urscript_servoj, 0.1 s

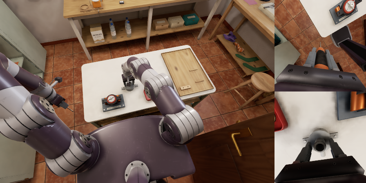R joints -14 89 9 47 0 36 13, 545 -73 60, -1 -1 -100, -1 100 -1, 60. L joints 27 40 -12 135 -1 17 113, 349 335 310, 0 1 -100, -66 -75 -1, 30. Torso joints 934. Base. Head -13 63. Camera 5 -13 970, 44 -11 -89, -23 -97 0
servoj([-0.2367, 1.5561, 0.1486, 0.8140, -0.0080, 0.6278, 0.2330]) # right
rq_move(93) # right
servoj([0.4669, 0.6989, -0.2151, 2.3587, -0.0143, 0.2920, 1.9700]) # left
rq_move(174) # left
set_torso([0.934])
set_base([0.000, 0.000, 0.0000])
set_head([-0.2351, 1.0978])

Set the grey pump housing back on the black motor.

servoj([-0.2371, 1.5576, 0.1473, 0.8123, -0.0089, 0.6306, 0.2428]) # right
rq_move(201) # right
servoj([0.4664, 0.6989, -0.2155, 2.3581, -0.0146, 0.2932, 1.9707]) # left
rq_move(255) # left
set_base([0.000, 0.000, 0.0004])
